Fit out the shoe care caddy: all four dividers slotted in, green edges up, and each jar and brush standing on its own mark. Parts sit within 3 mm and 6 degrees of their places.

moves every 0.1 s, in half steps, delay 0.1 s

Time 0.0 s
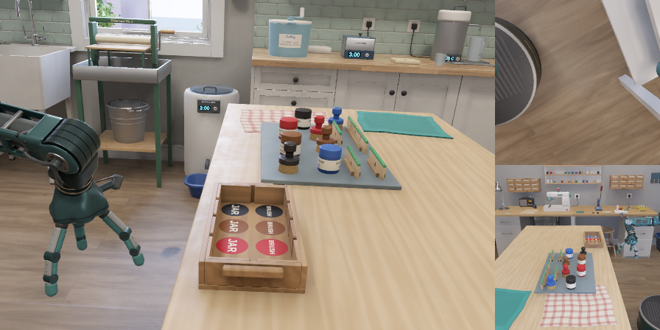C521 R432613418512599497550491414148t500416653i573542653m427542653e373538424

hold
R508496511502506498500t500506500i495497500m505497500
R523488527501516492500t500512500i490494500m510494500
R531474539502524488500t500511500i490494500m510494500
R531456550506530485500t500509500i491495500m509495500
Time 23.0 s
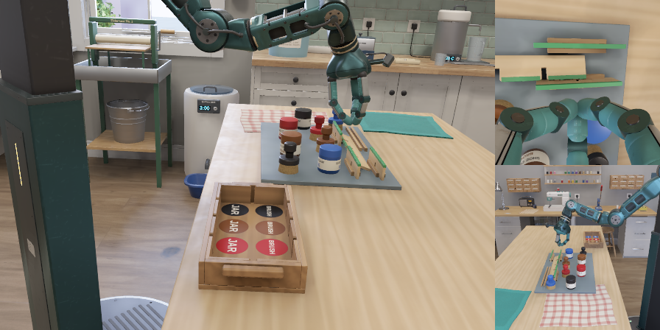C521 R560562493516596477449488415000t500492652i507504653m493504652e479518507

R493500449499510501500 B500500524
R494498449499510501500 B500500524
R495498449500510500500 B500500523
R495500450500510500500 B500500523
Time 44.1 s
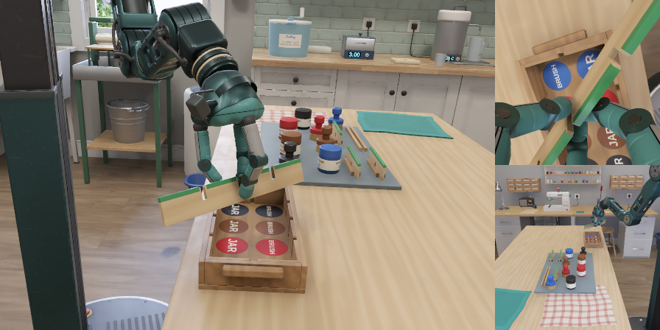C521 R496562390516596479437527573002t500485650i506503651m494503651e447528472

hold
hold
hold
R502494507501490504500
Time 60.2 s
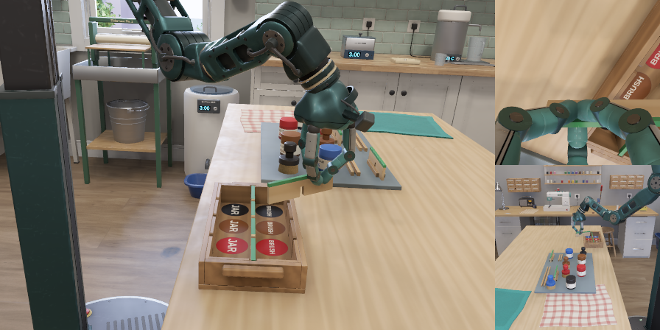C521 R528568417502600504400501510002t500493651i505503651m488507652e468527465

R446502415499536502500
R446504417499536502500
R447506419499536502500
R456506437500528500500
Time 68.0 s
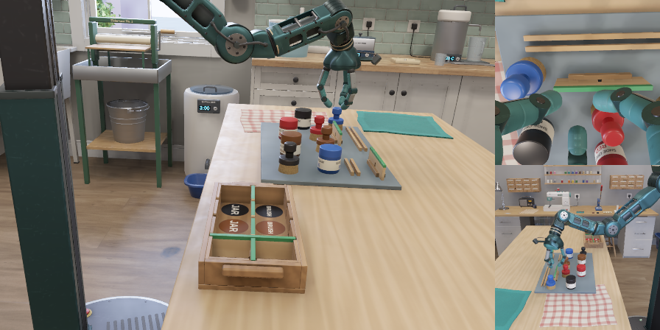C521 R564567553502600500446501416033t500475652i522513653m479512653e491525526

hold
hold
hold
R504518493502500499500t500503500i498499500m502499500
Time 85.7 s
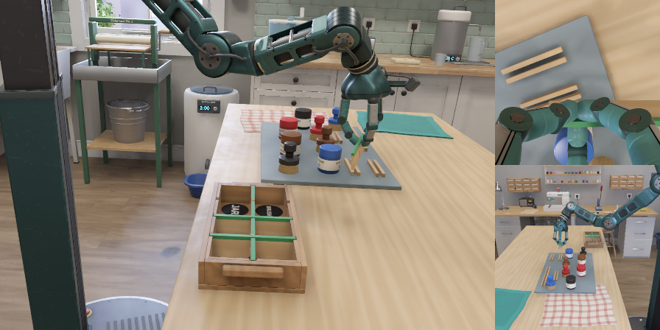C521 R561568473510599500418508443002t500493651i506503651m488507652e483529489

R446498436503536503500
R446500436503536503500
R446500436503536503500
R446500438503538503500
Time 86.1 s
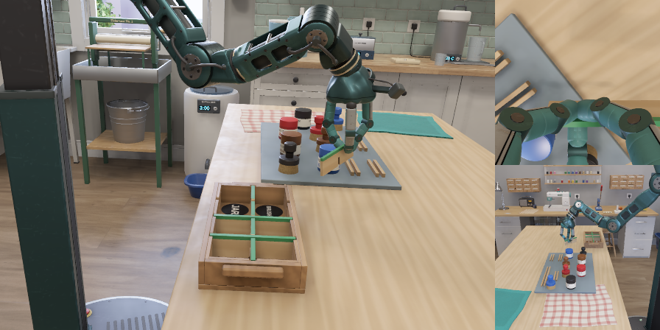C521 R549568459508600500406508468002t500493651i506503651m488507652e475534485

R445498440501538502500
R443500441501536502500
R443500441501536502500
R443500441503536503500
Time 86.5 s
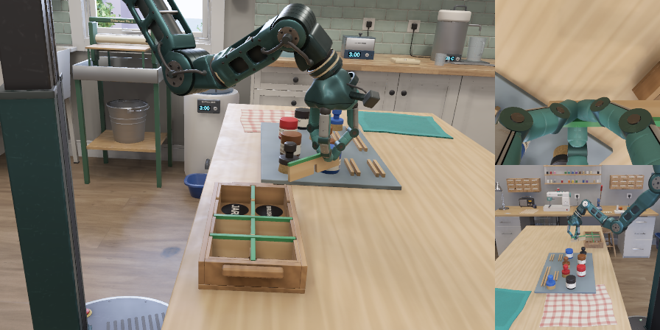C521 R537568445507600500400507495002t500493651i506503651m488507652e468538481

R443500441503538503500
R442502443501538504500
R443504445501536504500
R443504445501536502500
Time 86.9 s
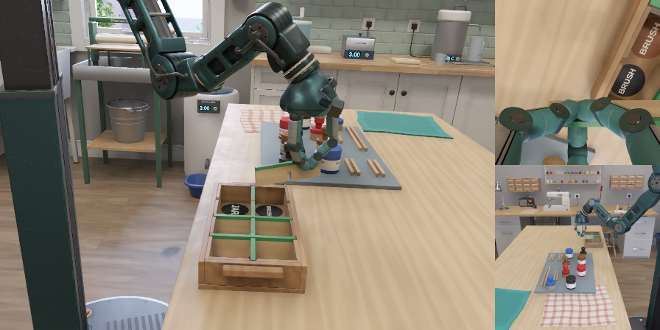C521 R525568433505600501403505523002t500493651i506503651m488507652e462539478

R443504447501536502500
R451506456501530502500
R464506468499522502500
R482506484499512502500
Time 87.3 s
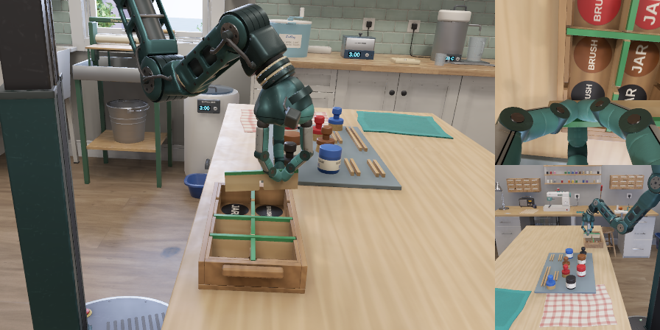C521 R513569422504600501412503547002t500493651i506503651m488507652e457540476

hold
R502500501
hold
hold
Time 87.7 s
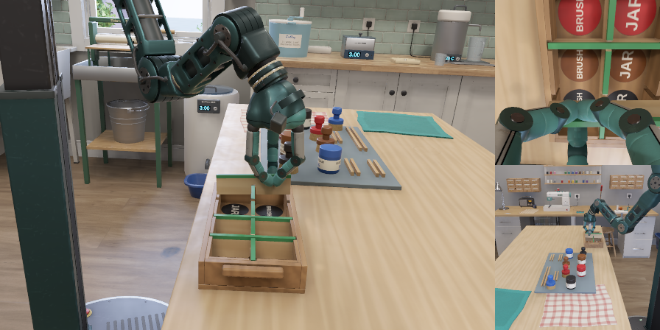C521 R510570420503600501415502552002t500493651i506503651m488507652e456540475

hold
R501506502499498502500
R503512505501496502500
R501514504501498502500
R500512500
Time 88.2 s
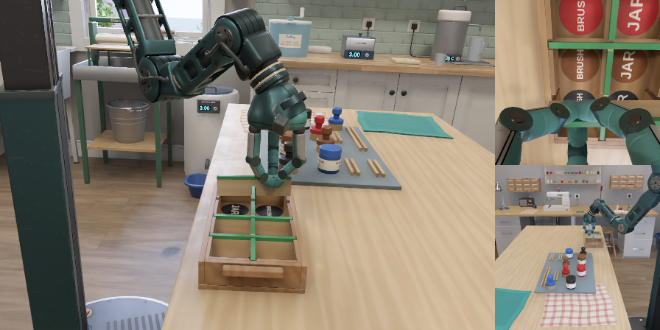C521 R511570420502600501414501551002t500493651i506503651m488507652e457540475

R498510499
R496508501
R498508501499500502500
R502508501501500504500
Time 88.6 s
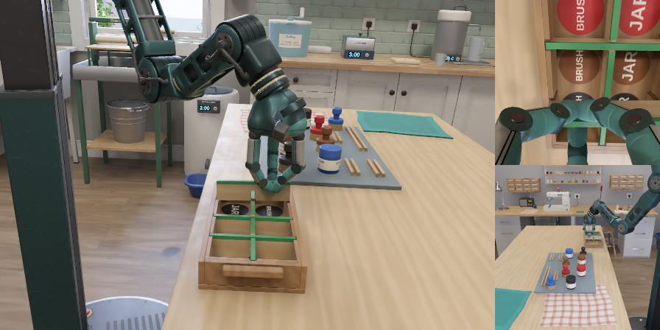C521 R511573420501600501414500551002t500493651i506503651m488507652e456541476

R504508499500500506500
R504508499500500506500
R502506501
hold
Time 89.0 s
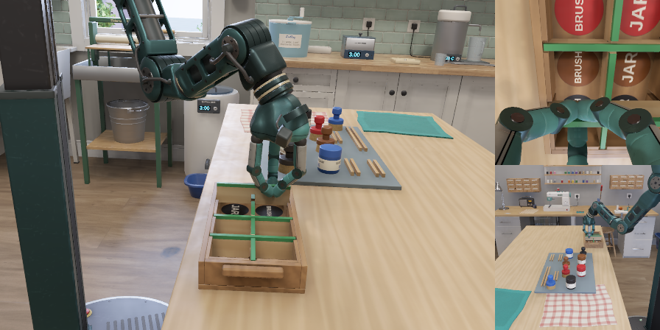C521 R511575420497600502414497551002t500493651i506503651m488507652e458540476

hold
hold
R500508500
R500516500
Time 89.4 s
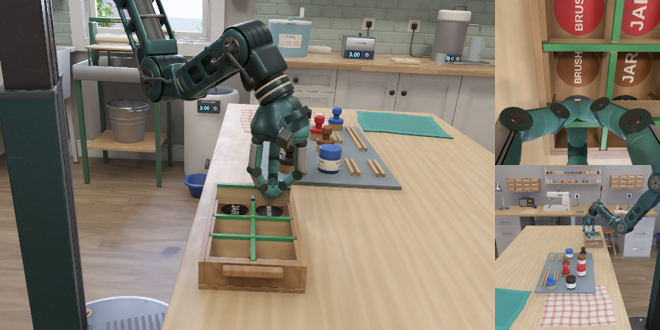C521 R511575420497600502414497551002t500493651i506503651m488507652e458540476

R500520500
R500520500
R500522500
R500518500
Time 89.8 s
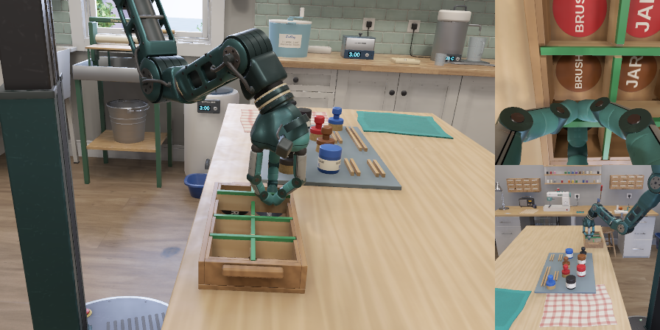C521 R511579420497600502414497551002t500493651i506503651m488507652e457541477

R500510500
R500504500
hold
hold
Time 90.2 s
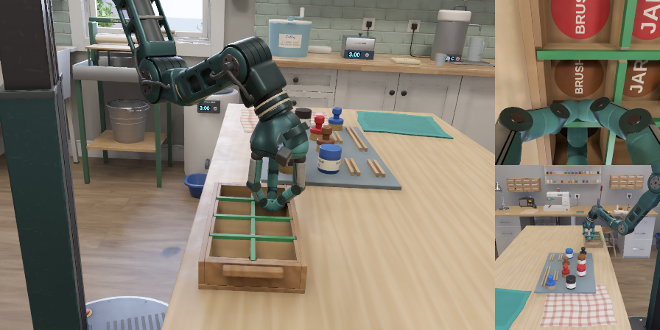C521 R511582420497600502414497551002t500493651i506503651m488507652e457541477

R499498502i481489487
Rt500508495i488493491m516491490
R501500502t500498499i500500498m505497497
R501498502t500491501i508505501m498501500
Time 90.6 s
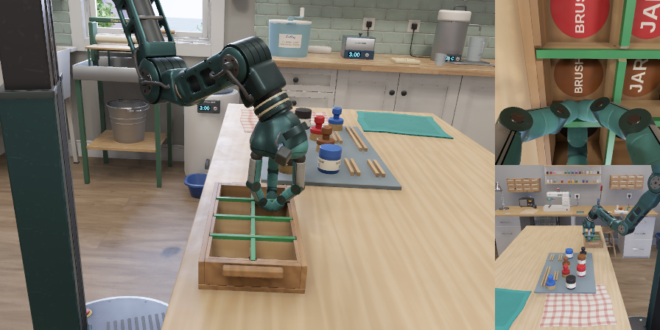C521 R511582421497600502414497551002t500493651i506503651m488507652e456542477

Rt500490502i510506502m497502500
R499492504t500490502i510506502
R501472504t500496501i505503501
R504452507497496497500t500496500m498501500
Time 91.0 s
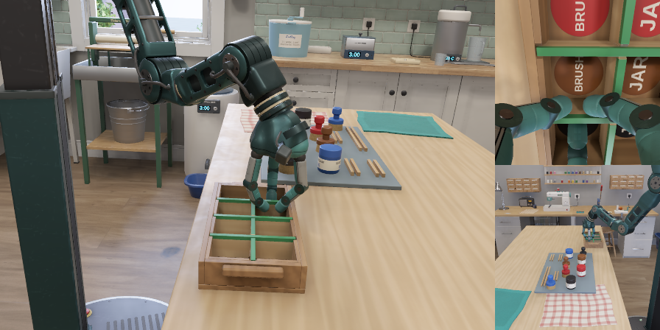C521 R511581421497600502414497551017t500484652i515508653m485508652e456542477

R512440522490490491500t500494500i505503500m494504500
R521440540486484483500t500489500i510506500m489506500
R528448552484480478500t500490500
R529460557482478476500
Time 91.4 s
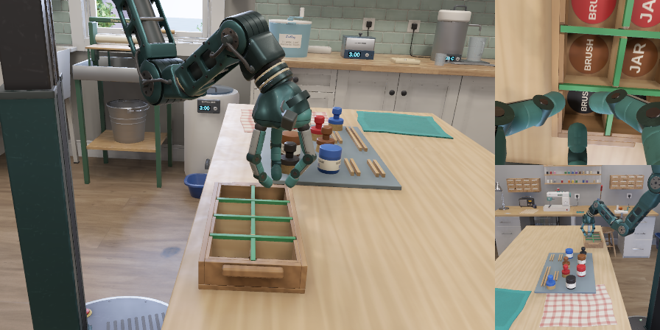C521 R514569425504600495411506544030t500476653i520512653m480511652e456543480

R528470559482476476500
R530478561482476478500
R532482562482476478500
R533486564480476477500
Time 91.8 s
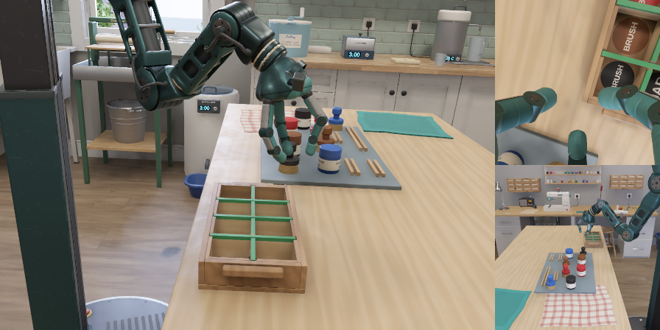C521 R521562438523596484407527526044t500470653i526515653m474515653e451548490

R532488568479474479500
R533490572481474480500
R535494577483474480500
R536496582482472482500
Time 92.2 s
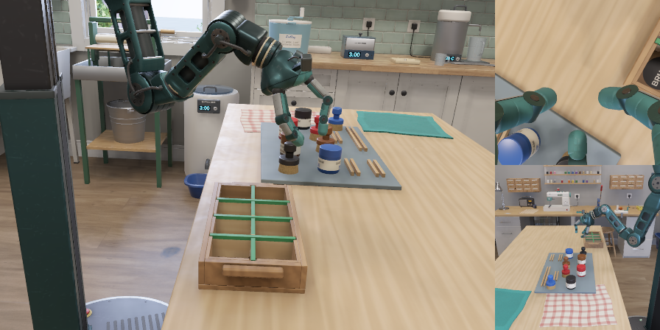C521 R528559452542588476410544504044t500470653i526515653m474515653e445553500

R538498589483468487500
R541500594486468492500
R542502598490466497500
R541502600494464500500
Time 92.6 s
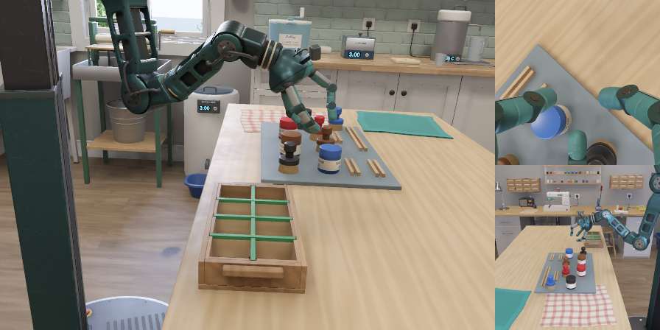C521 R537558471556580476417551478044t500470653i526515653m474515653e440555507

R539502601493464502500
R538500603493466502500
R536500603494466500500
R534500604494464500500
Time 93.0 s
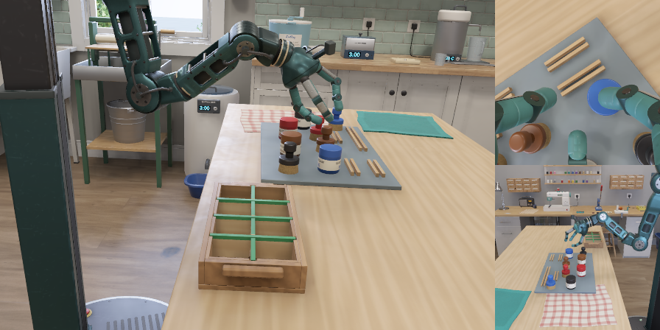C521 R546558493560579486425548455044t500470653i526515653m474515653e443554509

R531500605495464503500
R531500605494466505500
R531500605496464507500
R529500605497464511500
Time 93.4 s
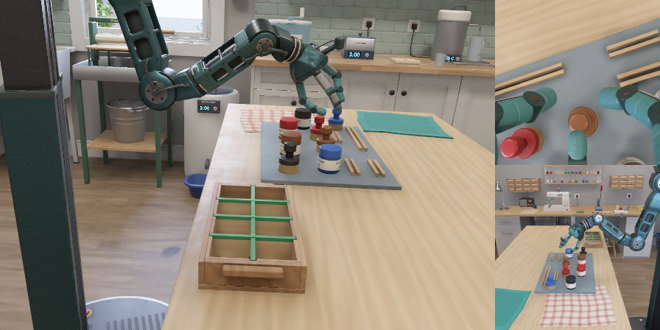C521 R553559516560580498439544434044t500470653i526515653m474515653e450553512

R527500606495464511500
R524500607495464511500
R522502607493464508500
R520504606491464508500
